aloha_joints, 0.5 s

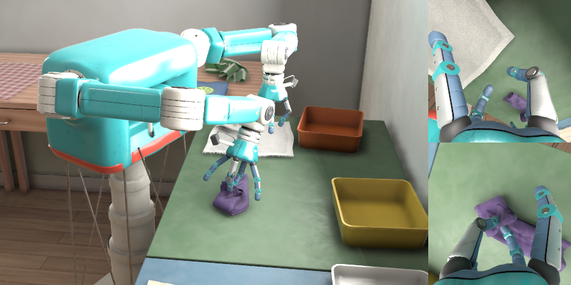R joints 98 10 -91 80 99 -101 -8, 381 -26 847, -7 -47 -88, -12 88 -46, 0, tips 0 -7 124, 75 0 122, 0 7 122, -76 0 122. L joints 67 73 -52 133 -85 94 101, 346 261 922, 1 -1 -100, 90 44 1, 38, tips 0 26 123, 94 0 110, 0 -26 123, -96 0 108. Torso joints 375. Base. Camera 1021 -1099 1545, -49 76 -42, 84 54 0
[1.175, 1.273, -0.913, 2.315, -1.489, 1.645, 1.755, 0.30, 0.000, 0.026, 0.123, 0.094, 0.000, 0.110, 0.000, -0.026, 0.123, -0.096, 0.000, 0.108, 1.711, 0.179, -1.580, 1.398, 1.731, -1.763, -0.148, 0.00, 0.000, -0.007, 0.124, 0.075, 0.000, 0.122, 0.000, 0.007, 0.122, -0.076, 0.000, 0.122, 0.375, 0.000, 0.000, 0.000]

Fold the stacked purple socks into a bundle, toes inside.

[1.176, 1.275, -0.912, 2.315, -1.486, 1.646, 1.754, 0.30, 0.000, 0.026, 0.123, 0.096, 0.000, 0.109, 0.000, -0.026, 0.123, -0.095, 0.000, 0.109, 1.726, 0.127, -1.629, 1.326, 1.757, -1.740, -0.198, 0.00, 0.000, 0.026, 0.095, 0.075, 0.000, 0.122, 0.000, -0.031, 0.082, -0.076, 0.000, 0.122, 0.374, 0.000, 0.000, 0.000]
